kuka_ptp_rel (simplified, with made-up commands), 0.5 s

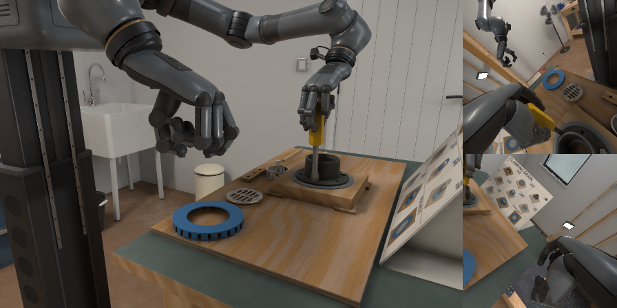R joints 81 86 -99 123 -131 41 -112, 482 -203 204, 0 0 -100, 99 16 0, 9, tips 17 29 107, 25 64 109, 6 44 75, -13 40 67. L joints 46 52 -44 85 103 -83 -76, 560 189 191, 1 1 -100, 32 95 1, 32, tips 16 -23 123, 26 -70 124, 6 -72 125, -13 -42 60. Torso joints 858. Base. Camera 690 -535 319, -41 87 -27, 91 42 0

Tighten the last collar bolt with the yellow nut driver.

R: PTP_REL {A1 -0.02, A2 -0.12, A3 -0.02, A4 -0.13, A5 0.00, A6 -0.02, A7 0.00}
R: GRIP(8.9)
L: PTP_REL {A1 -16.91, A2 8.20, A3 3.67, A4 24.26, A5 -35.13, A6 26.56, A7 67.58}
L: GRIP(32.7)
L: SET_index({index_x -0.4, index_y -1.3, index_z 0.0})
L: SET_middle({middle_x 0.0, middle_y 0.8, middle_z -1.0})
L: SET_ring({ring_x 0.2, ring_y 0.9, ring_z 3.0})
